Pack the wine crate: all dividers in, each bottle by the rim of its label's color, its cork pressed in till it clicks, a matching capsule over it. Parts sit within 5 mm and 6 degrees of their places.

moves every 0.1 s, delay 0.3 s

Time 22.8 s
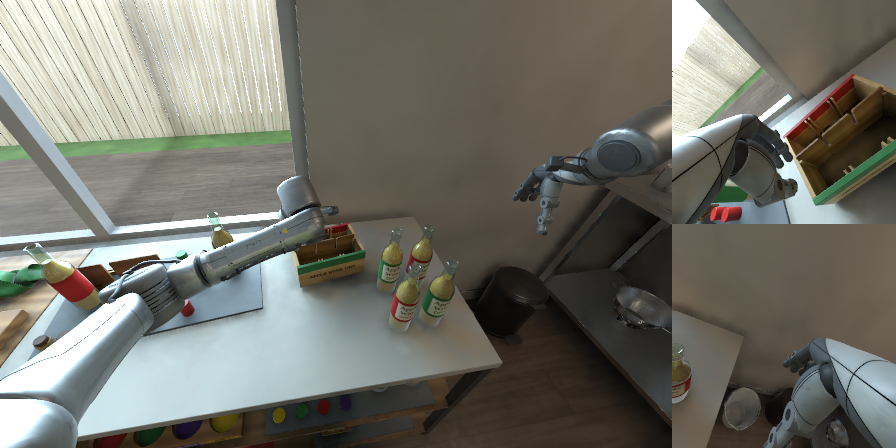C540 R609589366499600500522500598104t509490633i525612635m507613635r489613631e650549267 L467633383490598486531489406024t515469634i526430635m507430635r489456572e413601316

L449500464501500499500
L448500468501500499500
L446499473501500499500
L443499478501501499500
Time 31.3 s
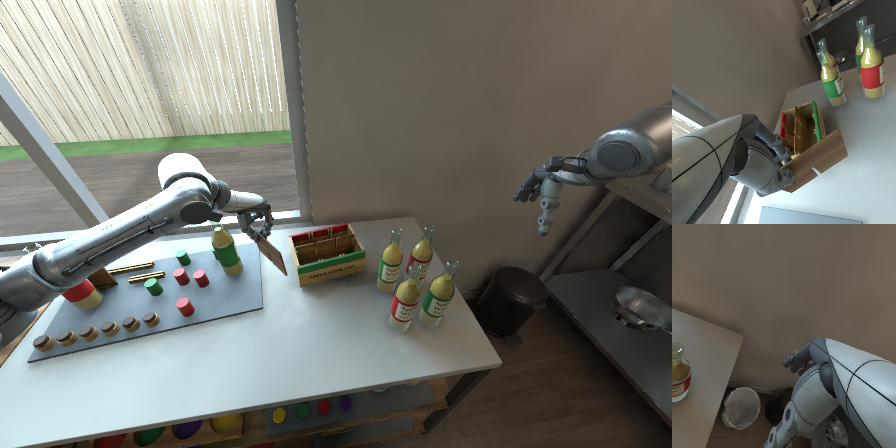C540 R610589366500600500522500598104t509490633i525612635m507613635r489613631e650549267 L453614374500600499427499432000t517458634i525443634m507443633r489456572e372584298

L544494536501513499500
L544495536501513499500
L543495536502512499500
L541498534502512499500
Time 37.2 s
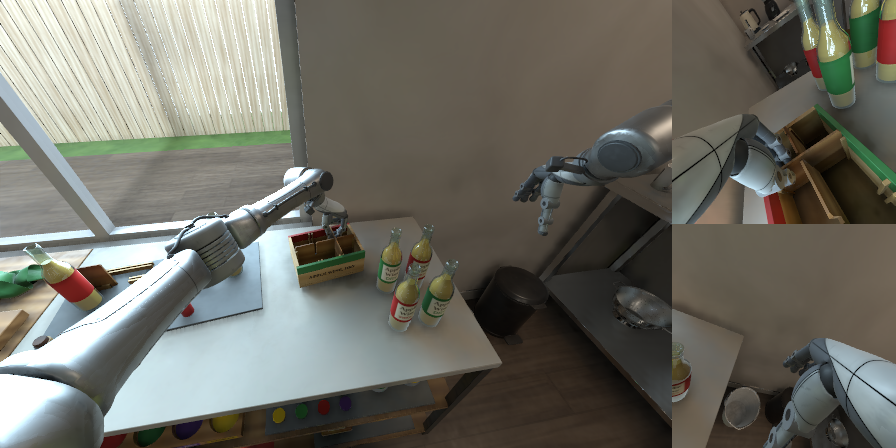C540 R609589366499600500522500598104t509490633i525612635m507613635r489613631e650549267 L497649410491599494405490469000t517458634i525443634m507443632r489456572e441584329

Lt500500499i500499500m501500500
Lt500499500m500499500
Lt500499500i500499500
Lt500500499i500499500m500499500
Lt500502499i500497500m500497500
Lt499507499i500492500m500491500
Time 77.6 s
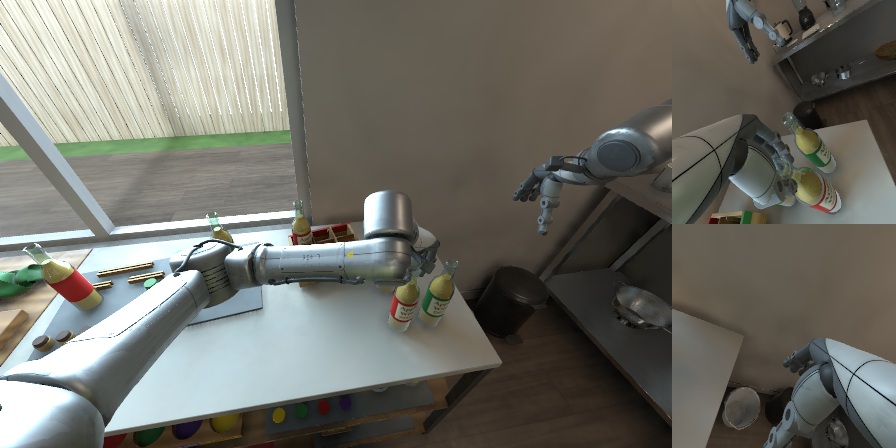C540 R609589366499600500522500598104t509490633i525612635m507613635r489613631e649549267 L544617344500600500422500438020t515469634i526434635m507433635r489454560e440594325

L492481503500499500500t503468488i498516494m500516493
L485474507500498500500t502468488e492482508
L479468512500495500500t502468487m499516492
L471466518500492500500t502468488m499517492
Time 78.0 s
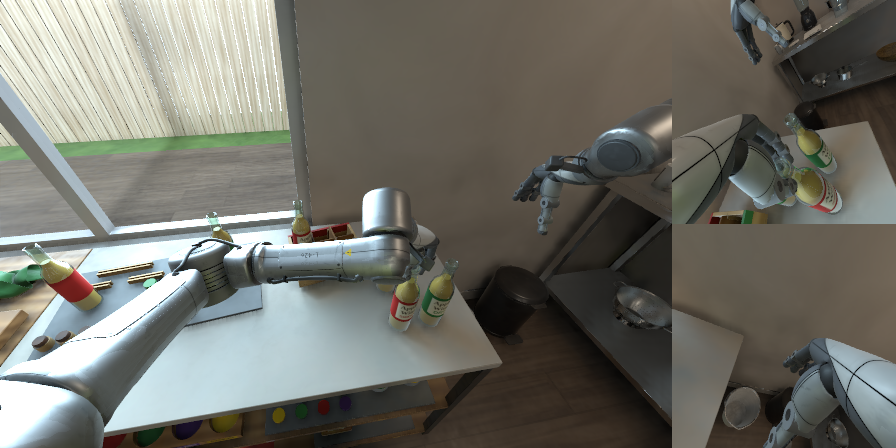C540 R609589366499600500522501598104t509490633i525612635m507613635r489613631e649549267 L543614344500600500422500437020t515469634i525433635m506433635r489454560e439594325

L465467523500491500500t502468488
L460469528500492500500t502469488
L459471530500492501500t502468488
L459472533500492501500t502468487
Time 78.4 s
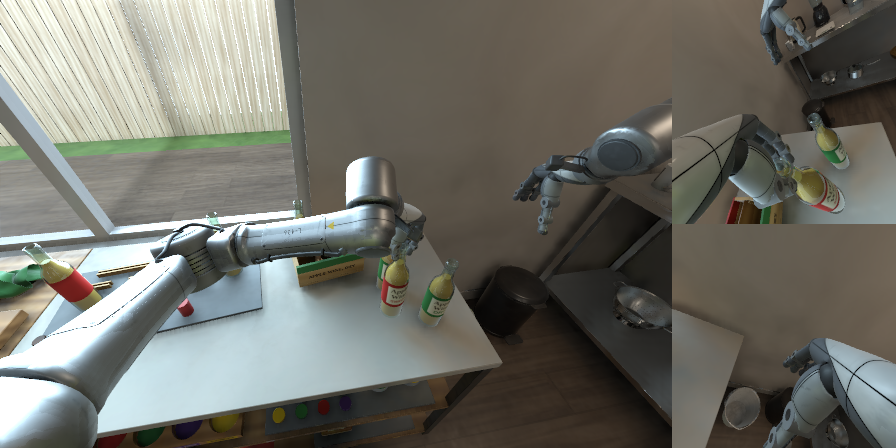C540 R609589366499600500521500598104t509490633i525612635m507613635r489613631e649549267 L534603351501600500428500431019t515469634i527434635m507433636r489454560e434587328

L460472535501492500500t502468487
L461472537501492500500t502468487
L463472538500491500500t502468487
L466472540500491500500t502468487
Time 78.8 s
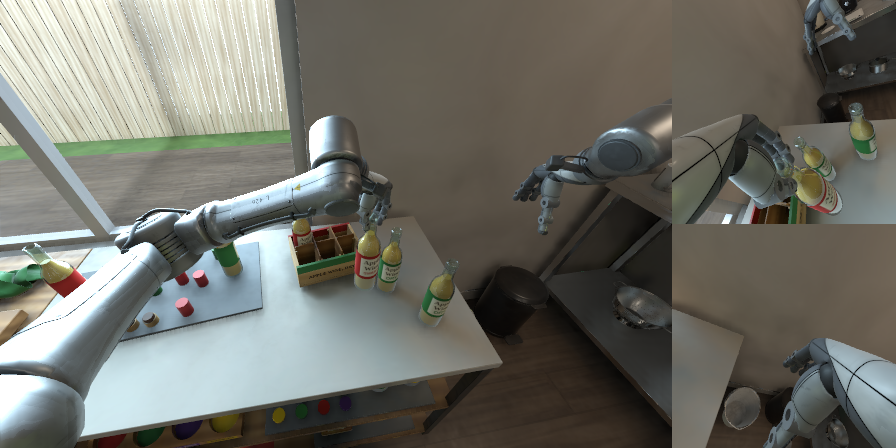C540 R609589366499600500521500598104t509490633i525612635m507613635r489613631e649549267 L518592364500600499436500423019t515469634i527434635m508433636r489454560e423580329

L468472541501492500500t502468487
L470473542501492500500t502469487
L472474543501492500500t502469487
L475478541501491500500t502469487
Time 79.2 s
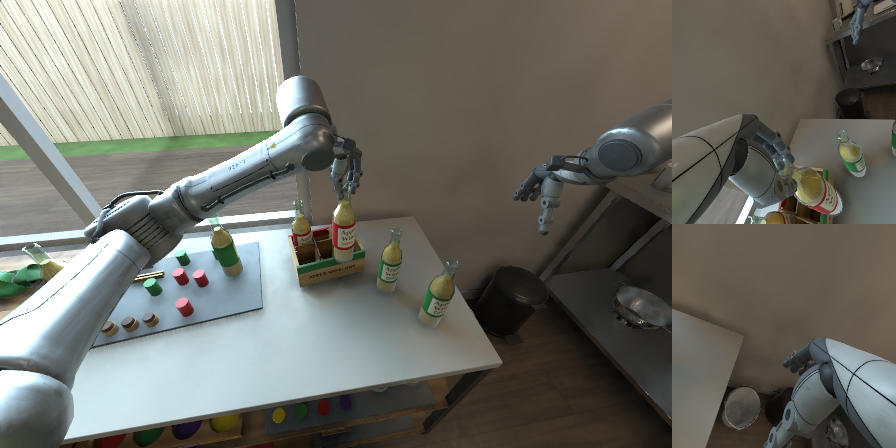C540 R609589366499600500522500598104t509490633i525612635m507613635r489613631e650549267 L504582381500600499446500416019t515469634i527434635m508433636r489454560e416572329

L478484537501491501500t502469488
L483490530501493501500t502469488m498518491
L488495522t502469488
L492499514501499500500t503468488
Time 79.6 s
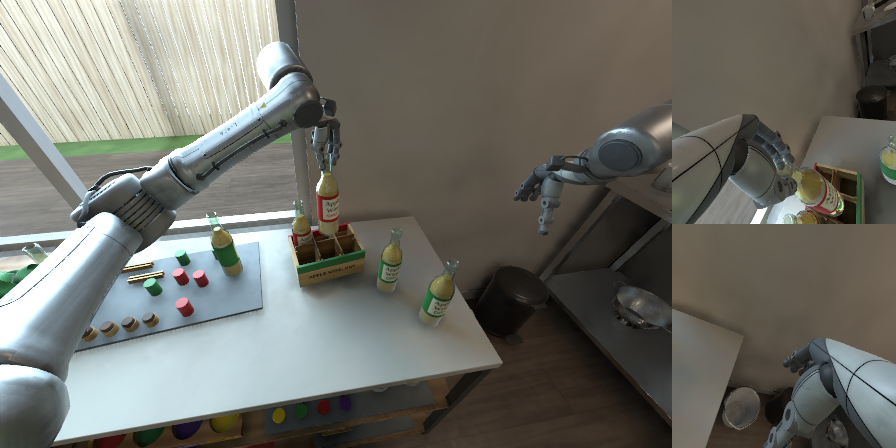C540 R609589366499600500522500598104t509490633i525612635m507613635r489613631e650549266 L493574398501600499456500410019t515469634i527434635m508433636r489454560e416564330

L495502506t503468488
L498502501t503468488
L499500499t503468487
L499498498t503468487
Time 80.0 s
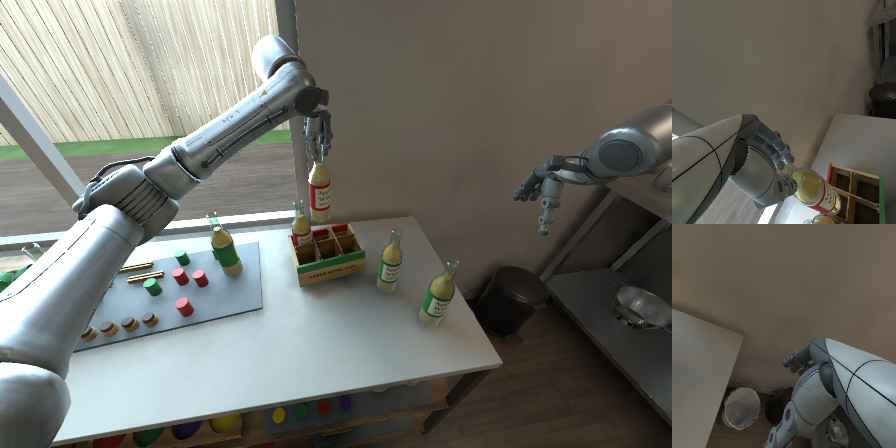C540 R609589365499600500522500598104t509490633i525612635m507613635r489613631e650549266 L489573407500600499460499408019t515469634i527434635m508433636r489454560e418561331

Lt503468487
Lt503468487
L499498498t503468487
L499501498t503468487
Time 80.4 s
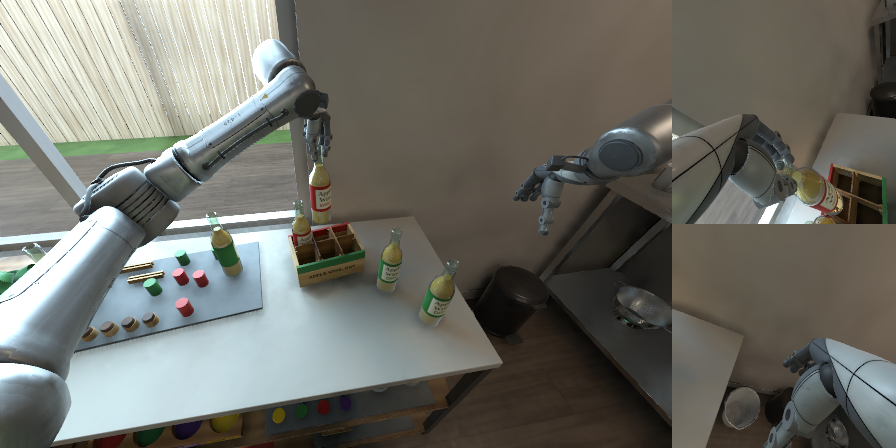C540 R609589365499600500522500598104t509490633i525612635m507613635r489613631e650549266 L488574408500600500460500408019t515469634i527434635m508433636r489454560e418561331

L499505499t503469487
L499509499t503469487
L499513499t503469488
L499516499t503469488e500510498
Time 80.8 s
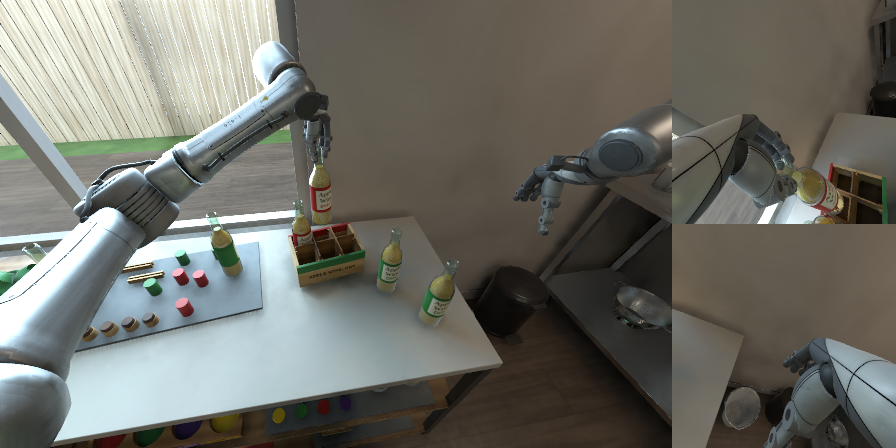C540 R609589366499600500522500598104t509490633i525612635m507613635r489613631e650549266 L488575408500600500460500408019t515469634i527434635m508433636r489454560e417562331

L498519500t503469488e499509498
L498519500t503469488
L499520499t503469488
L499522498t503469488
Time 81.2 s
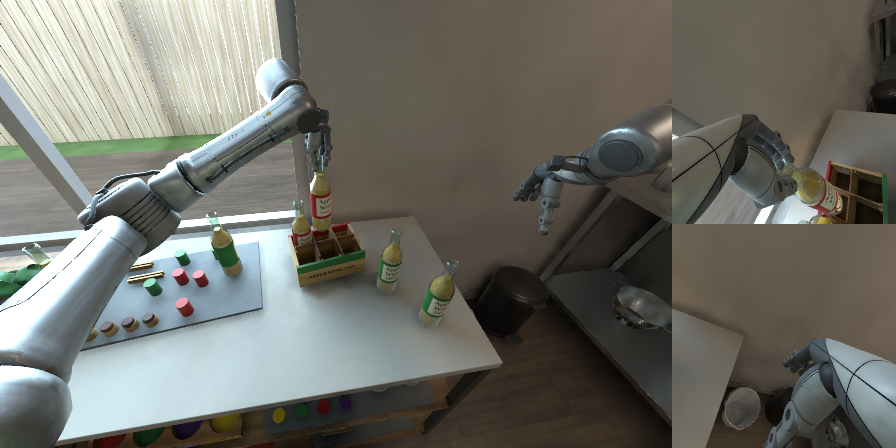C540 R609589366499600500522501598104t509490633i525612635m507613635r489613631e650549266 L488581408500600500460500408019t515469634i527434635m508433636r489454560e417566330

L499524498t503469488
L499526498t503469488
L499527499t503469488
L498529498t503469488
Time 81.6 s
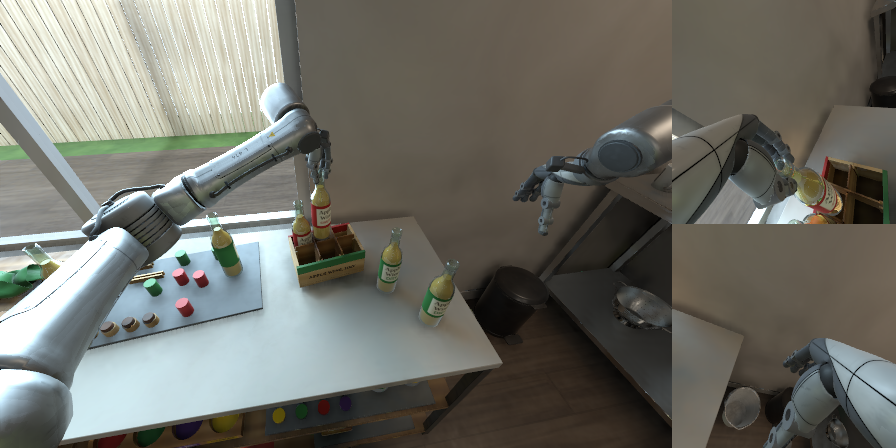C540 R609589366499600500521501598104t509490633i525612635m507613635r489613631e650549266 L488593409500600500460500408019t515469634i527434635m508433636r489454560e416571329

L498526498t503469488
L499523498t503469488
L500517499t503469488
L500512498t503469488
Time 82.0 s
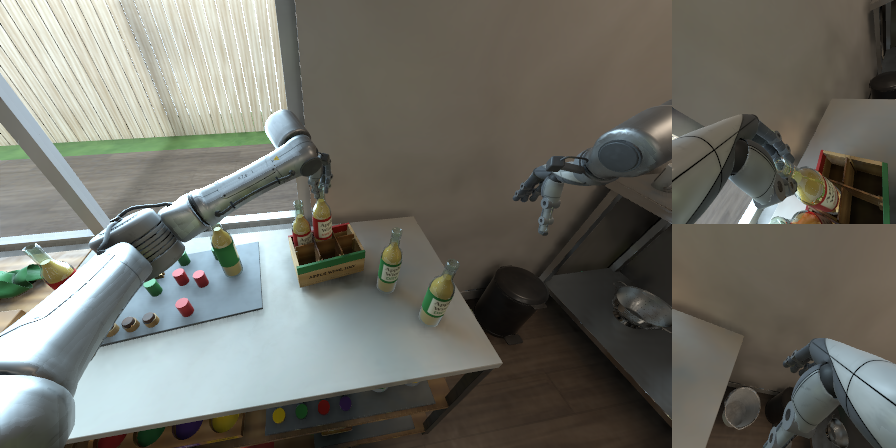C540 R609589366499600500522501598104t509490633i525612635m507613635r489613631e650549266 L488604409500600500460500408019t515469634i527434635m508433636r489454560e415579327

L499506498t503469488
L498502498t503469488
L498500498t503469488
Lt503469488
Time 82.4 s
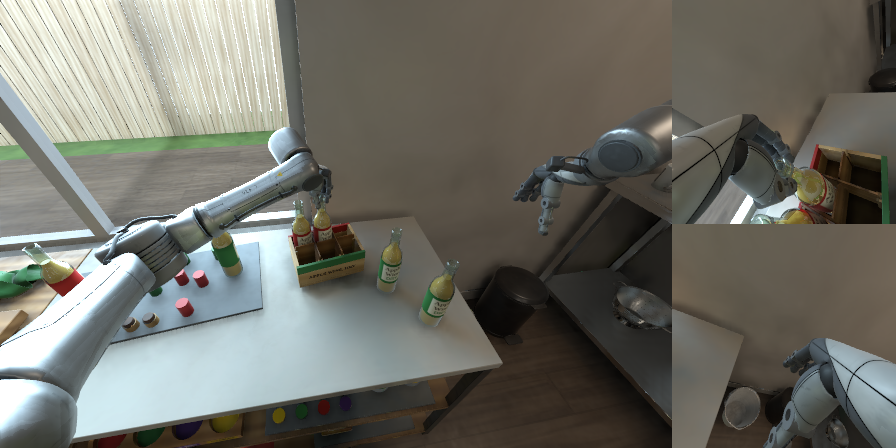C540 R609589366499600500521501598104t509490633i525612635m507613635r489613631e650549266 L488613409500600500460500408019t515469634i527434635m508433636r489454560e416584325

Lt503469488
Lt503469488
Lt503469488
L499500499t501484495i498508497m499509496
Lt500499500i500501500m500501500
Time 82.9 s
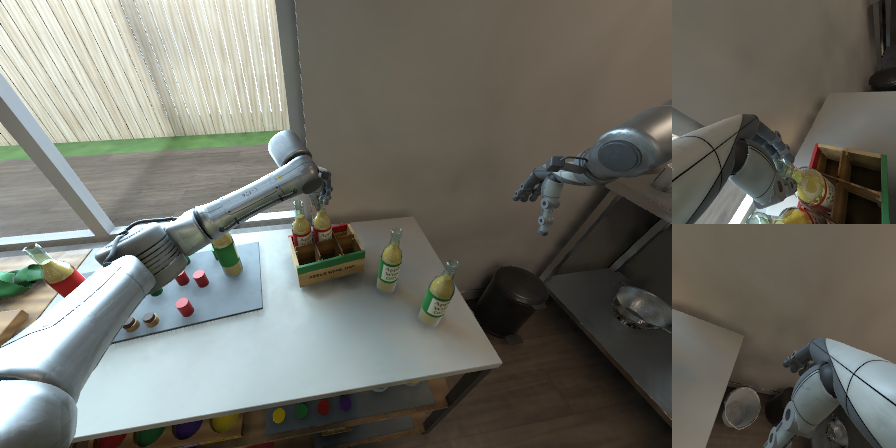C540 R609589366499600500522500598104t509490633i525612635m507613635r489613631e650549267 L488614409500600500460500408019t515469634i527434635m508433635r489454560e415585325

L499499499t500501500i500499500m500499500
hold
Lt500499500i500499500m500499500
Lt500500499i500499500m500499500
Lt500503500i500494500m500494500r500500501
Lt499506500i499490500m500492500r500502505
